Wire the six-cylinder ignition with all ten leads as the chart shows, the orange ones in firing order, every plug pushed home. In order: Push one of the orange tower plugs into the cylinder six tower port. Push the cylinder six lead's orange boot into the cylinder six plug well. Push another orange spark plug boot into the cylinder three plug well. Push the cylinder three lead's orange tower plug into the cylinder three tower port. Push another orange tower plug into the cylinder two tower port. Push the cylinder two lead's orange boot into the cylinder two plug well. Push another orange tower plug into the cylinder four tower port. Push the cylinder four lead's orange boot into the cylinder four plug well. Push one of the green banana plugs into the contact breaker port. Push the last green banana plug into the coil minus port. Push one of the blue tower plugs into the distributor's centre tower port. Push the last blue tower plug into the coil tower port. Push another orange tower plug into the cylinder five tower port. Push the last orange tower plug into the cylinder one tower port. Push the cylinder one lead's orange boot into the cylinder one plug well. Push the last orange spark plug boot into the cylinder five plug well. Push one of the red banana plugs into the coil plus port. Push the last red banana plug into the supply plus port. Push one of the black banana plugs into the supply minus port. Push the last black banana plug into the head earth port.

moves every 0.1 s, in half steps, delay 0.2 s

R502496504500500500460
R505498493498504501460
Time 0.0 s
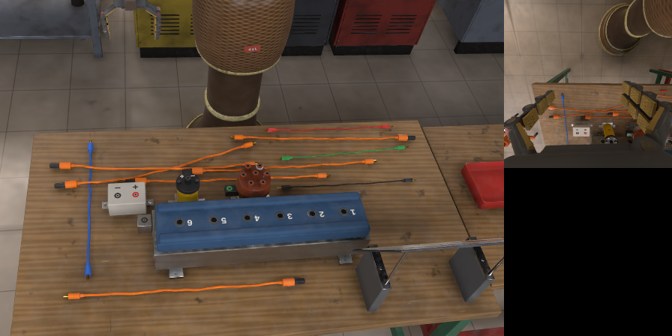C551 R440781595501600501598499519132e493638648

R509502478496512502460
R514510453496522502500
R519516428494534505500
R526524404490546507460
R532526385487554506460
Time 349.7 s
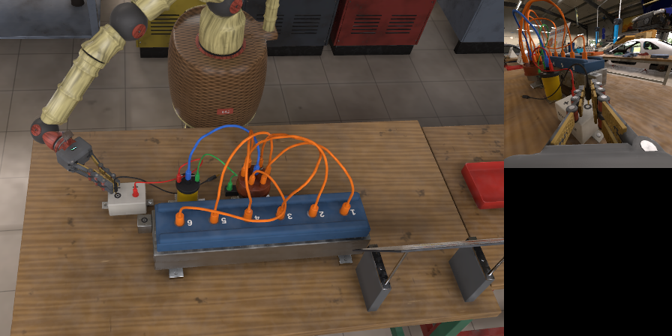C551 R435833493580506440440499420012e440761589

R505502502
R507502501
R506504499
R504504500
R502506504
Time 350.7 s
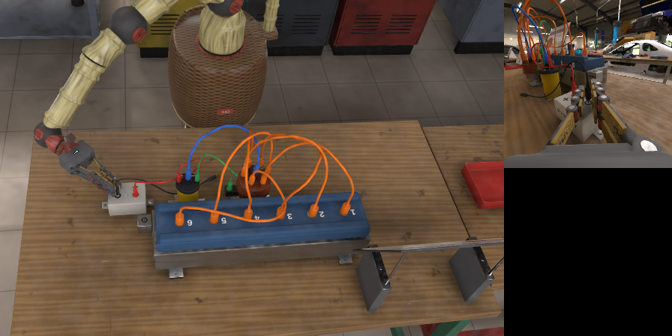C551 R436836493579505439439499420012e440764589

R502510504501500502500
R502512504
R502514504
R502514504
R502514504
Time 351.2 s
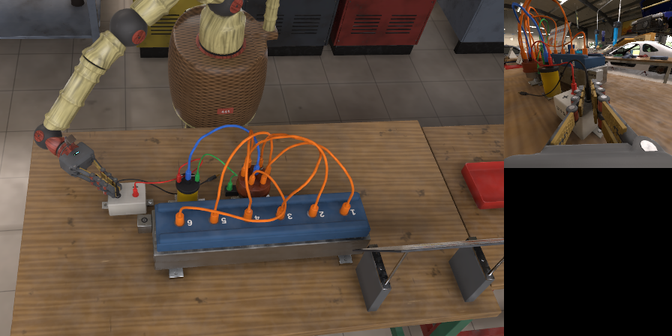C551 R436838493580504440440499420012e439766588

R502512504
R502514504
R502516504
R501498502500500500500
R501498502501500502500
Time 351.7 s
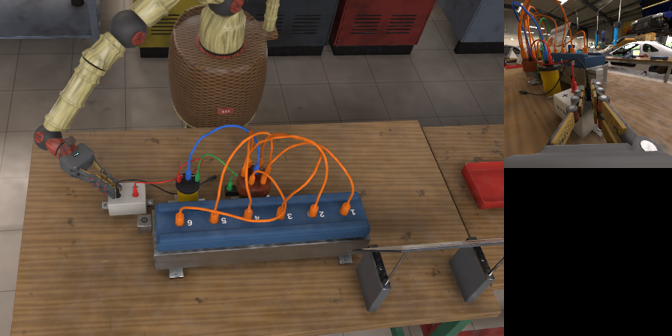C551 R435839493580504440440499420012e439768588

hold
hold
hold
hold
R502498504501502502500
R502496504
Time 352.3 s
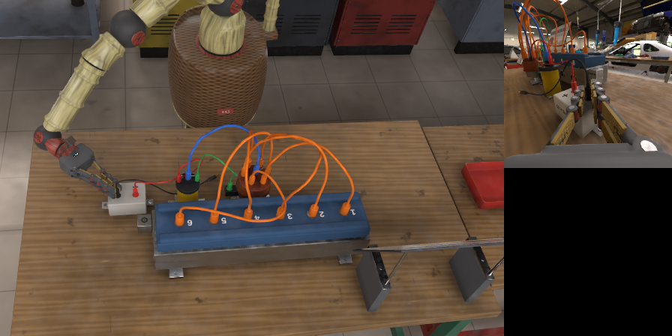C551 R435839493580504440440499420012e439767588

hold
R500496504501500502500
R500494504
hold
hold
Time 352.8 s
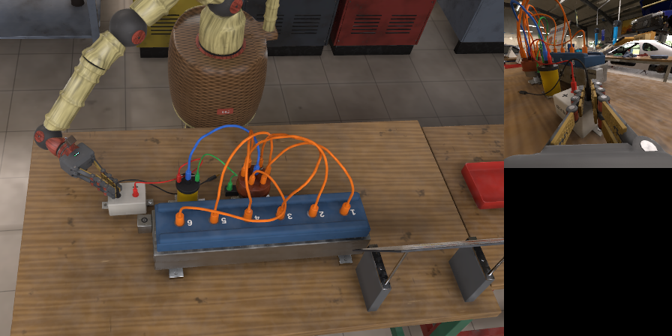C551 R436839493579505439439499420012e439766588

R500494504500500500510
R500494504500500500507
hold
hold
hold
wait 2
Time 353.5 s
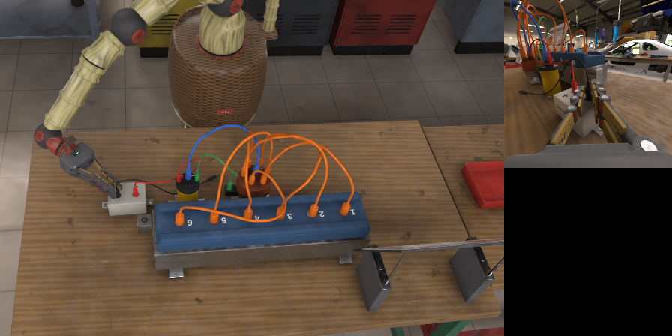C551 R435839493579505439439499421018e439765589

hold
hold
hold
R500496504
R495494507
R488492515499500503500
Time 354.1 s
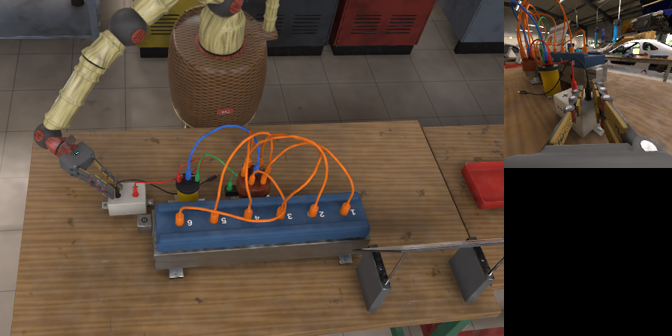C551 R435839493579505439439499420020e439765589

R482490522497498504500
R483488529493496513519
R488486533488494524500
R500482536480490539500
R517482538472484552500
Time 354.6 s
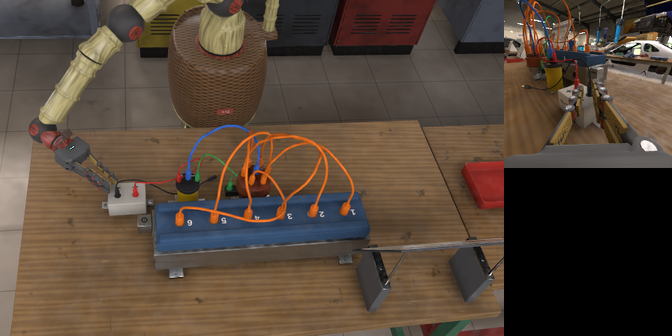C551 R431837498580508441441492420020e438764591

R528482537468478561500
R531484536465472564500e540444518
R533484535464468563500e545450518
R533486535465464560500e547454517
R532488533465458560500e546458515
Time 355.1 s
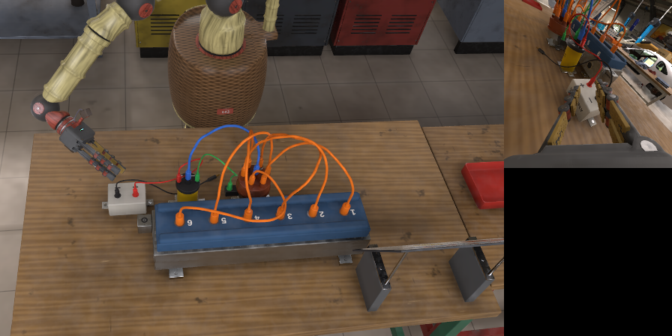C551 R436834508579534449473444422038e445749597

R533490530466454557500
R535490529467452555500
R535490529466450553500
R534492528467446550500
R534492528470444547500
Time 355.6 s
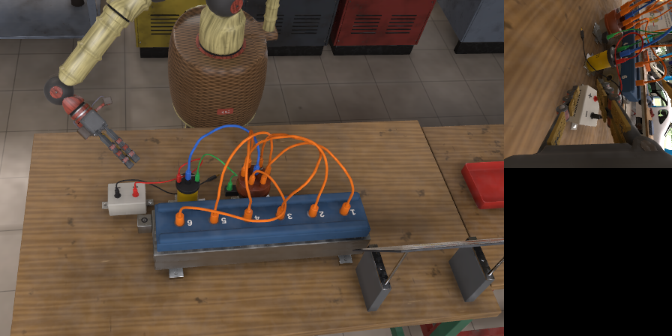C551 R445832516571559463537423448039e458736603

R533494526471442544500
R532494524471440541500
R534496523473438540500
R536496522472436539500
R535496520473434536500
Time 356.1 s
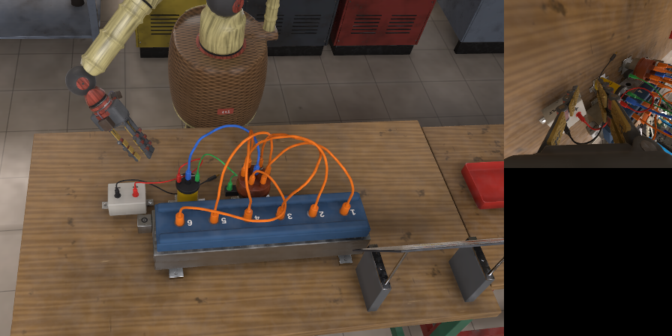C551 R454831523558578477581441503039e472727608

R533496521477434534500
R534496519479432533500
R534498519478430531500
R533498517479430529500
R534500514480430528500
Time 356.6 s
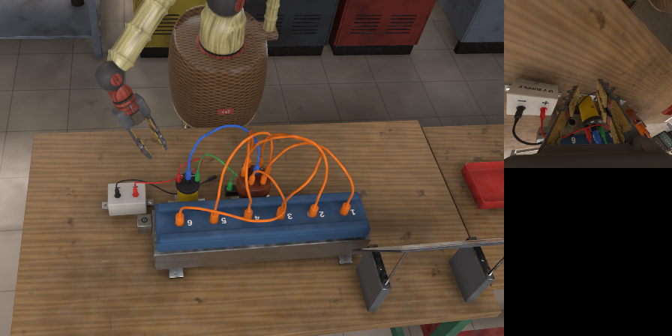C551 R462831528543590487575473560039e485722614

R534500514482430527500
R536500513484428526500
R538500512485428523500
R539502512488428521500
R549504509491432518500
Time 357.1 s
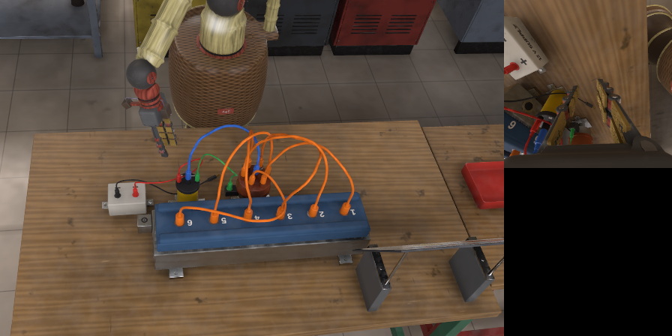C551 R471832531524597492523502597039e495718621

R565508505493438513500
R582512494496448509500
R597516478498458505500
R597522465499468503500
R581530457499478498500
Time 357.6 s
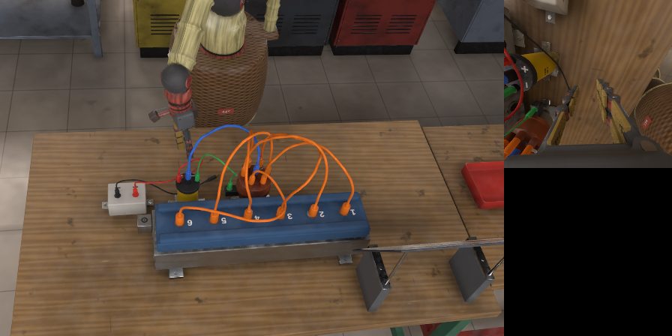C551 R489835532513599496458509590039e502715624

R557534458498486496500
R531534469496492497500
R513528482
R502520495
R498512501
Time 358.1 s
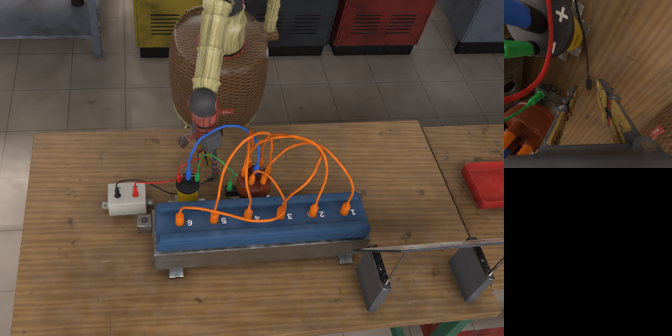C551 R506844522512599498443509582039e506720613

hold
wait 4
R498498501
hold
R498498501
hold
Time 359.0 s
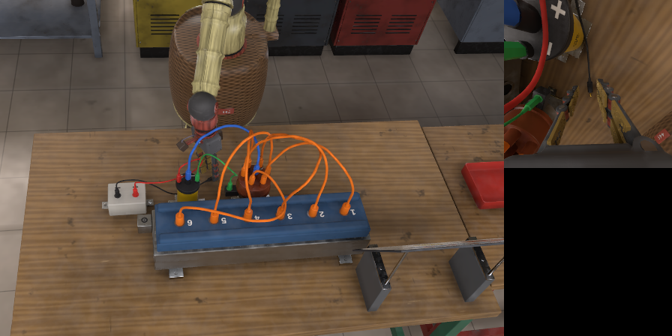C551 R506847521513599497444510582039e505722611

hold
R499498503500498500482
R499502503
R499506503
R499508503498498501500
R496508502
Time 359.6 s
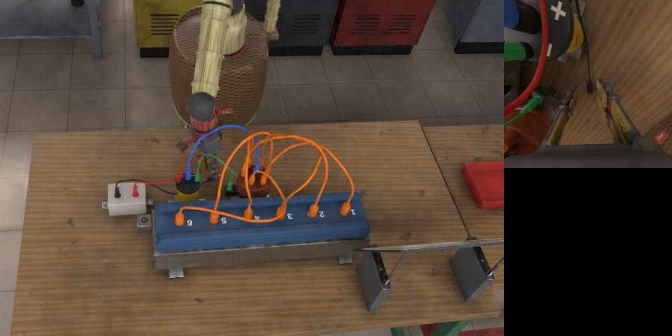C551 R506848521513599497443510582039e505722611

R497506504
R499508503
R499508503
R499508503
R498506501498498501500
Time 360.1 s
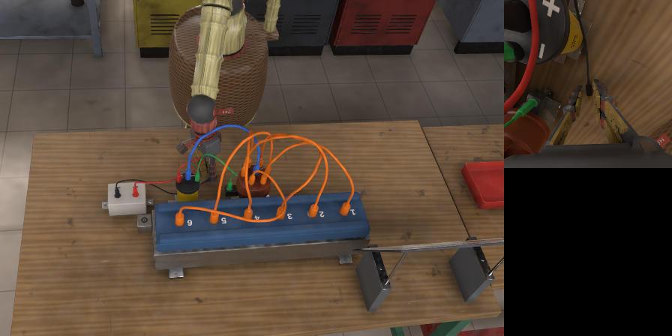C551 R505851521513599496442511581021e505723610

R498506501
R501508502500500500500
R501508502
R500508500
R499498503
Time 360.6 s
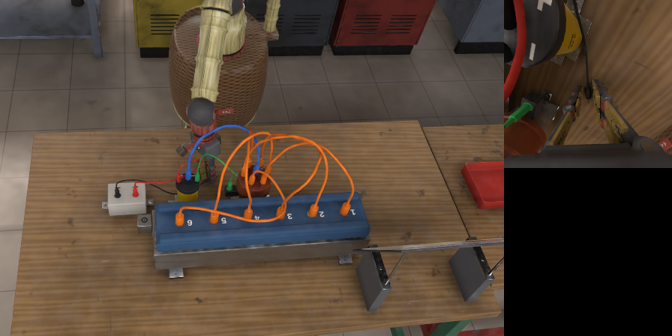C551 R505854521513599496442511580021e505724609

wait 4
R500498500
hold
hold
R498500501500500500479
hold
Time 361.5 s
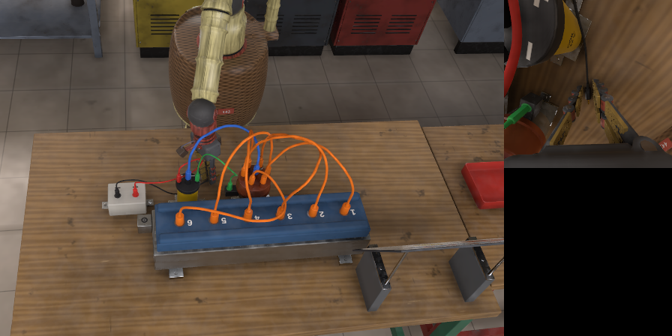C551 R505854521512599496442510581021e505724609

Re498488487
hold
Re498492492
hold
hold
hold
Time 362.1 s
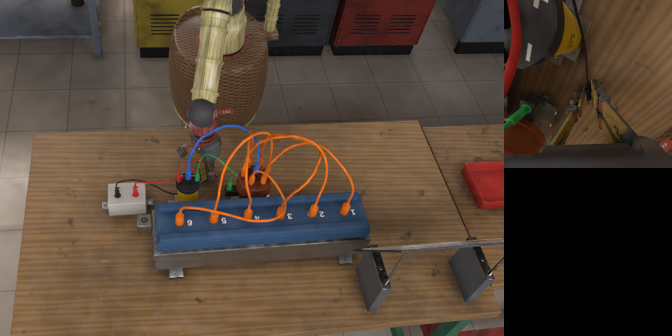C551 R505854521512599496442510581014e505723608

hold
hold
hold
hold
R501488502
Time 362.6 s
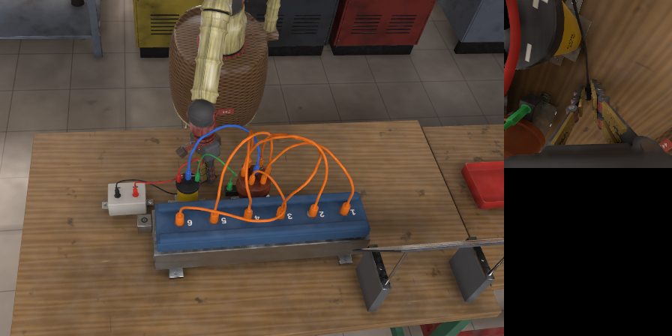C551 R505855521512599496442510581012e505723608

R499478503
R498462505498500501500
R495446512497502499500
R486424516496504500500
R474408520492506502500
R459396516487510502500
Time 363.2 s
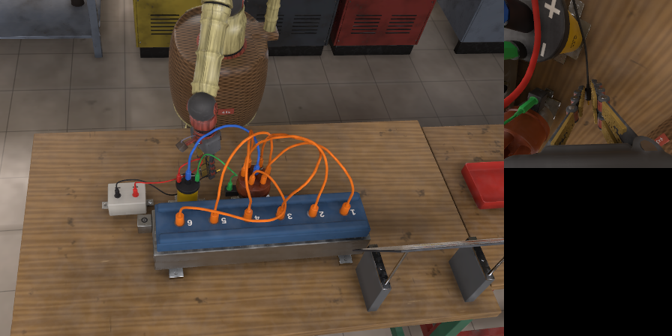C551 R505847522512599495442511581012e505719612

R445392510486514503500
R440400497485520501500
R442414482487526497500
R450434476494534492500
R459452476497542486500
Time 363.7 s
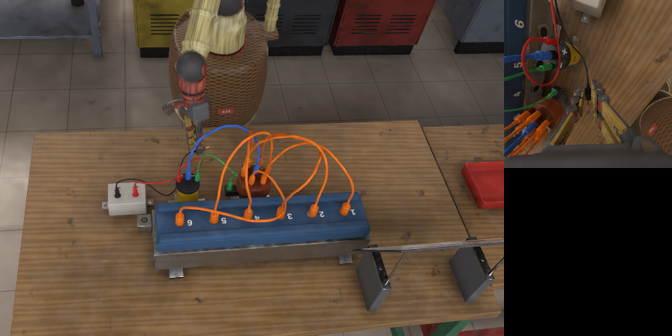C551 R495824525510598482450520584012e505708630

R468466480502548481500
R477474485504552478500
R481480485508554476500
R481482485510552475500
R481482485509552473500
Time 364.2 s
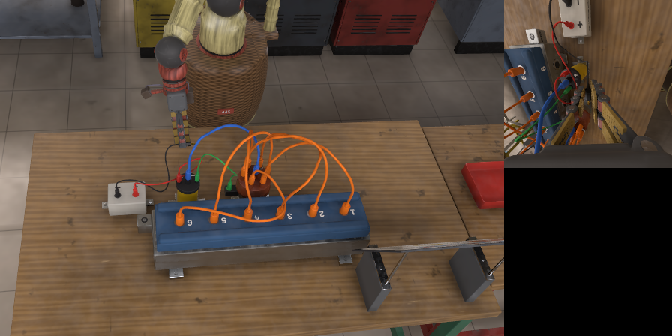C551 R483810519514596475488526596012e502704628

R481482485509552473500
R480484483511550472500
R482486482512550471500
R481486480514550470500
R481486480514548470500
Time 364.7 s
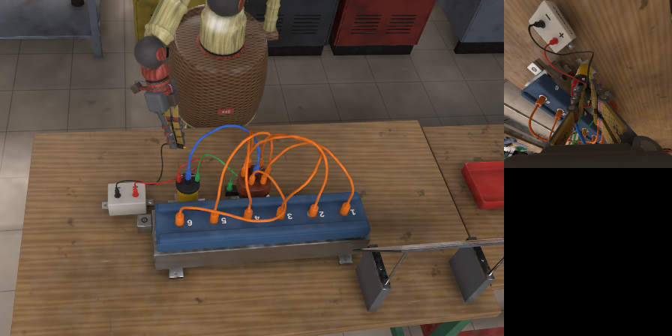C551 R478805513526593475545511588012e497704621

R481488480515548472500
R481490480517548471500
R482490478518548469500
R482492478518546469500
R482494478520544468500
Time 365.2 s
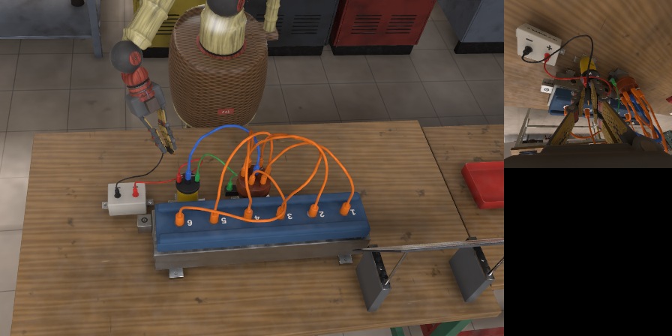C551 R472803507539588474580482558012e490704613

R484492477520544468500
R484494477521544467500
R484496477522542464500
R484500477522540464500
R483500475524540463500
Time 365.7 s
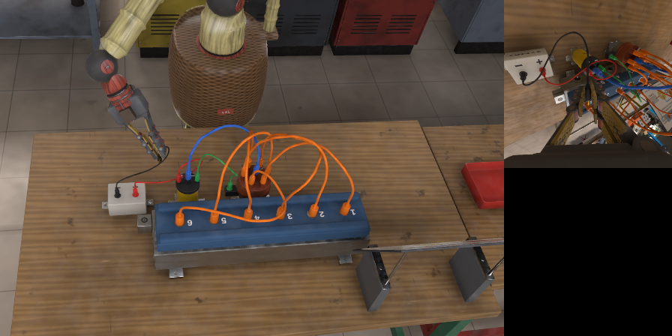C551 R467801500553580471585448514012e481708604

R483500475527540464500
R483502475527538464500
R485502474528534461500
R487504473528534461500
R484508472529532461500
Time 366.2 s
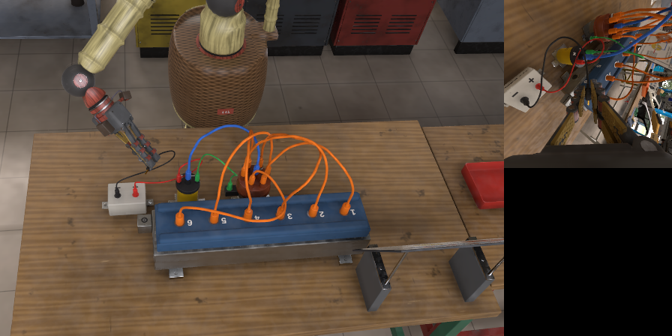C551 R462802493566568468563427473012e470714595

R485508474531530460500
R487510473530528458500
R487510475532526457500
R487512475535524458500
R487512475535522458500
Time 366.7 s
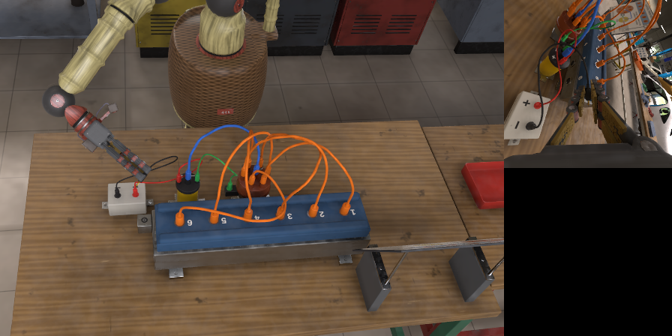C551 R457805484579550464517426434012e460725585

R489514474535518458500
R489516474536516455500
R488518472536514455500
R489520474537512457500
R494520474534508461500
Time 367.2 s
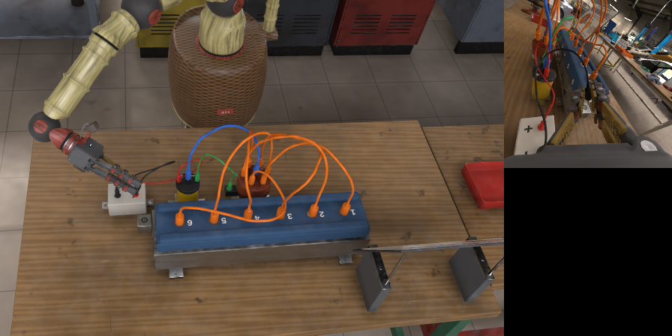C551 R454809477587532463482451414012e450741576

R499522476529506465500
R510522479522504473500
R519522484515504481500
R523518488506502490500
R525514492
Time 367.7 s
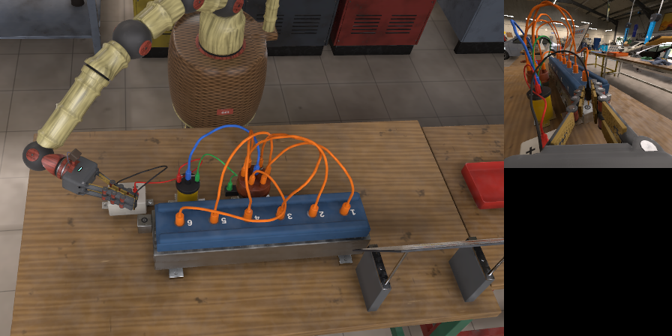C551 R452817468593510464464494407012e445761568

R520510495
R513506498
R505502502
R504498503
hold
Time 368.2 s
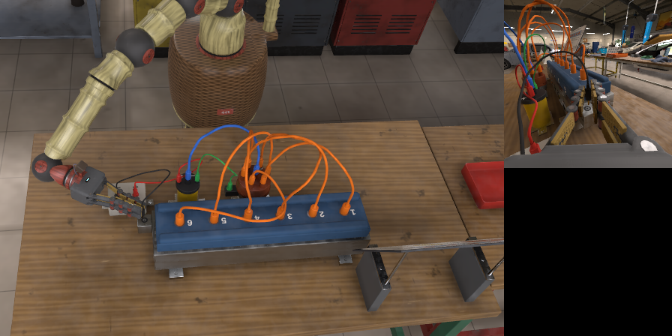C551 R457821466593507463463498407012e447765566

hold
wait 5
R504494504
hold
hold
hold
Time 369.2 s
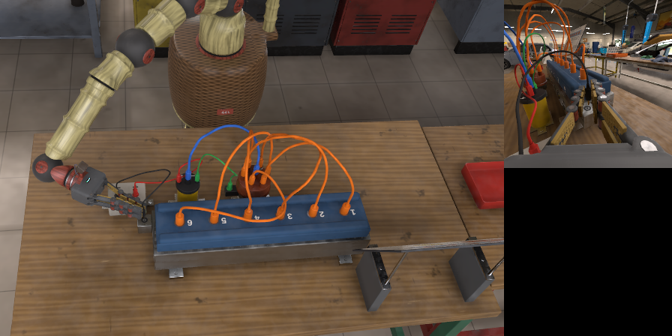C551 R457822466593507463463498407012e447765566

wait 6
R502498504
R501502506501502497500
R499504507
R499504507
R503504505
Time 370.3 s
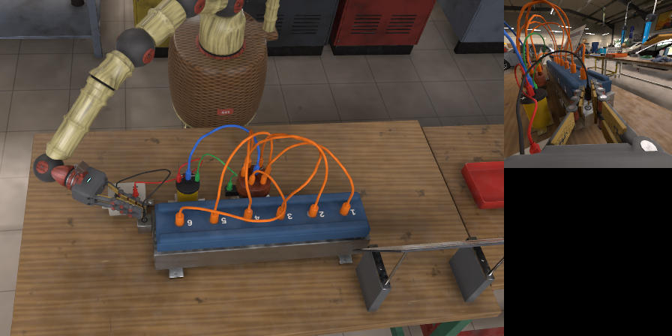C551 R457822466593506463463499407012e447765566

R506504504
R507502501
R507502501
R505502502
R502504504
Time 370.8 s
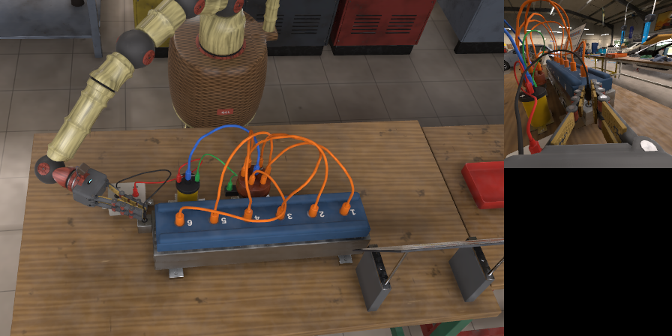C551 R458824466593506462462499407012e447766566

R500506504
R502508504
R502510504
R502512504
R502510504
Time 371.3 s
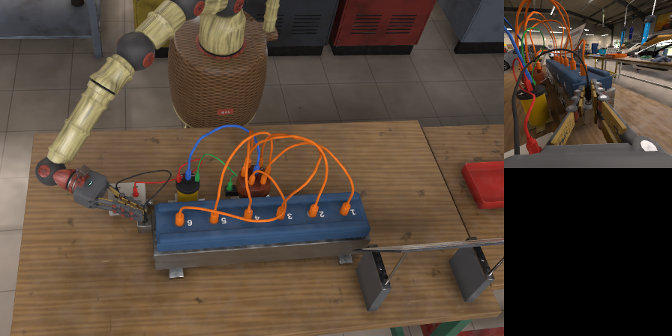C551 R458826466593505462462499407012e447768566

R502510504
R502512504501500502500
R502514504
R502514504
R502516504
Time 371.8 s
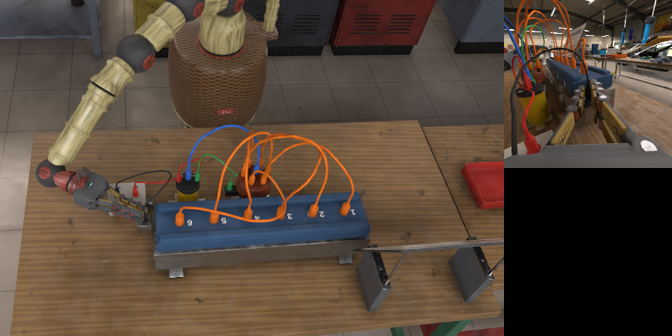C551 R458828466593504463463498407012e447771565

R502510504
R502512504
R502514504
R503518505
R503520505
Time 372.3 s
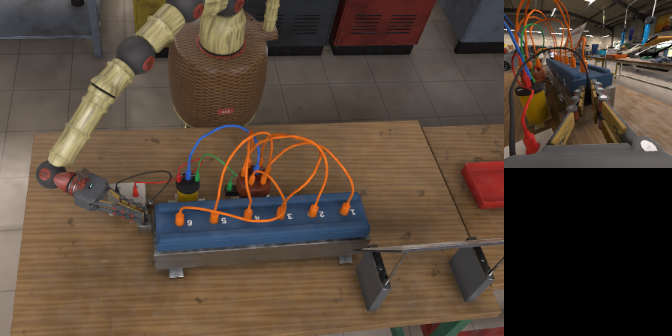C551 R458829466593504463463498407012e446772565

R501496502500500500500
R502496504502500504500
R502496504502500504500
hold
hold
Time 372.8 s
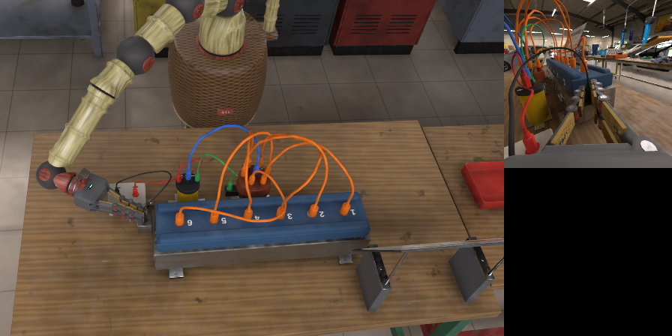C551 R458829466593504463463499407012e446772565

hold
R501496506501500502500
hold
R501494506501500502500
hold
hold
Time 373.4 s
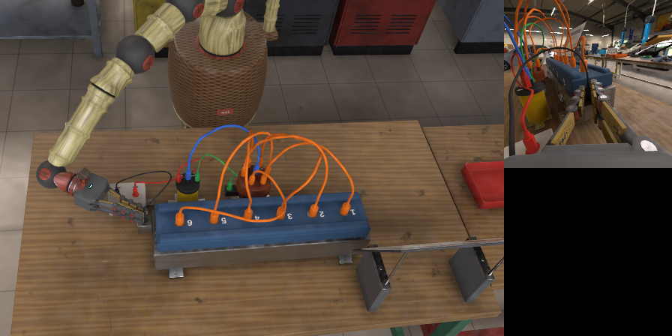C551 R458829466593505463463498407012e447770565

R502494504500500500500
hold
hold
hold
R502496504
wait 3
R502496504500500500510
R502494504500500500507
R501494506
R501494506501500502500
hold
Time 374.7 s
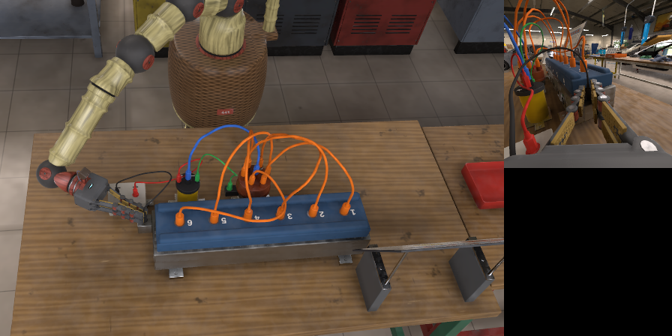C551 R458829466592505462462498407012e447770565

hold
hold
R503496501
hold
hold
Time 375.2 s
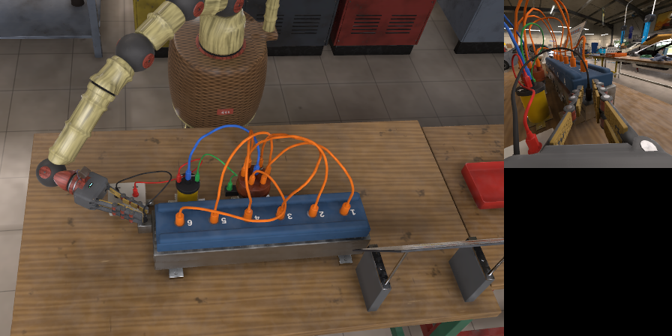C551 R458829466592506462462499407019e447769566

R500494504
R496494506
R488492508
R479488513
R471482522501500502500
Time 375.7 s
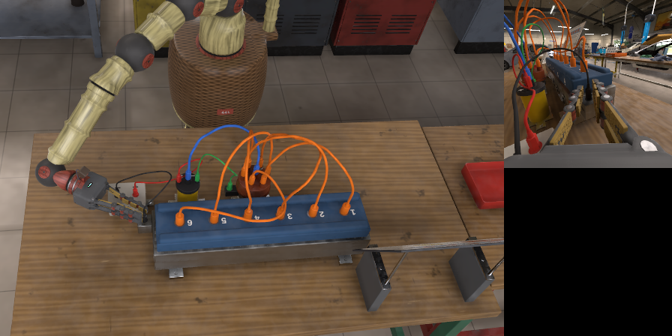C551 R457828467592506462462499407019e446769566

R462468535503500505500
R457450548503500510500
R455436565505498515500
R453432580507498519500
R448436593509500522500
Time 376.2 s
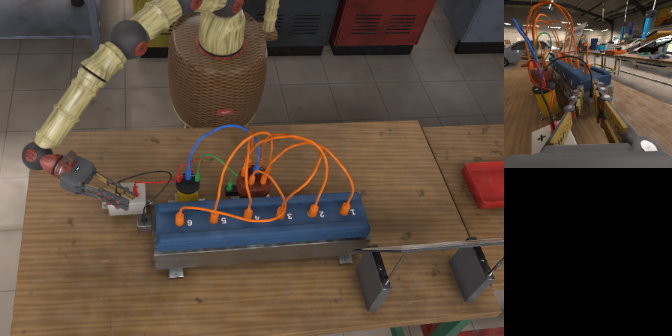C551 R446820475592511462462498408019e442762571

R444446602510498524540
R439452607511498521540
R440460604511498521540
R447468596510498520540
R455472581508496516540
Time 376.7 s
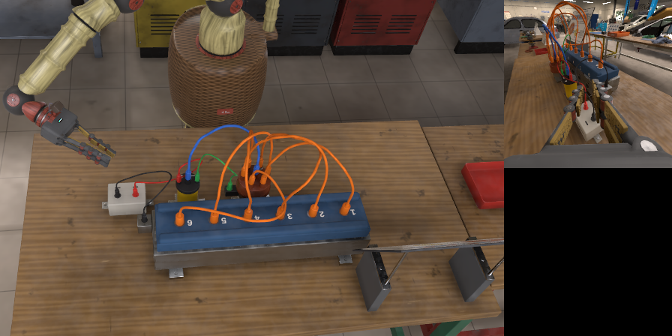C551 R431806501587532463461498408019e439735587

R469480558506496513540
R482486536504498509540
R493492517502498504537
hold
R502498504
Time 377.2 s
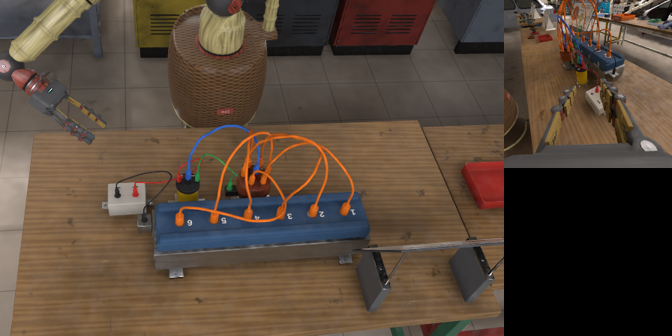C551 R421801517583544465462499408057e439723598

hold
hold
hold
hold
hold
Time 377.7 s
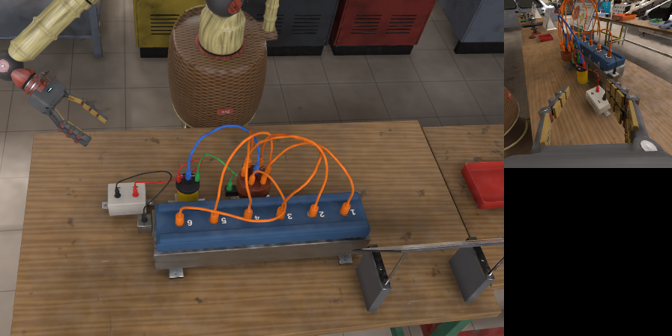C551 R421801517583544466463499407080e439723598

hold
hold
hold
hold
hold
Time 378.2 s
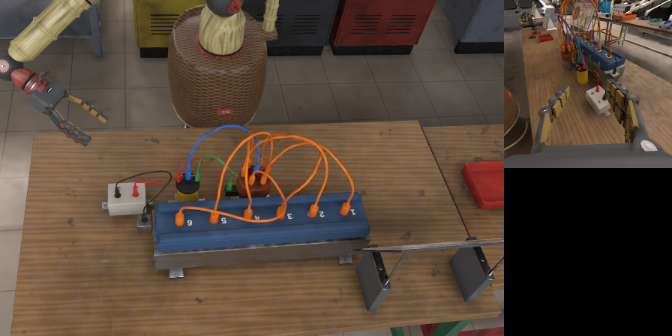C551 R421801517583544466463499407080e439723598

done
